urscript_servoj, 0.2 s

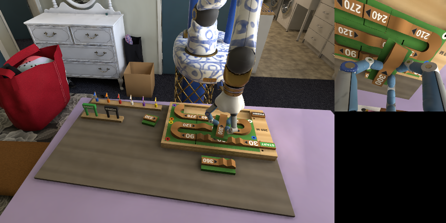R joints -22 39 -17 110 19 33 -82, 495 67 95, 1 0 -100, 27 96 0, 28, tips 0 -25 132, 17 12 131, -16 12 131. Torso joints 575. Base. Camera 1018 -97 594, -76 -5 -65, -7 100 0
servoj([-0.3854, 0.6760, -0.2923, 1.9223, 0.3377, 0.5834, -1.4249])
rq_move(205)
set_thumb([0.000, -0.025, 0.132])
set_index([0.017, 0.012, 0.131])
set_middle([-0.016, 0.012, 0.131])
set_torso([0.575])
set_base([0.000, 0.000, 0.0000])

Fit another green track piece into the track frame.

servoj([-0.4163, 0.6175, -0.3599, 2.0687, 0.4252, 0.5226, -1.2085])
rq_move(231)
set_thumb([0.000, -0.018, 0.129])
set_index([0.015, 0.005, 0.129])
set_middle([-0.014, 0.006, 0.129])
set_base([0.000, 0.000, 0.0001])
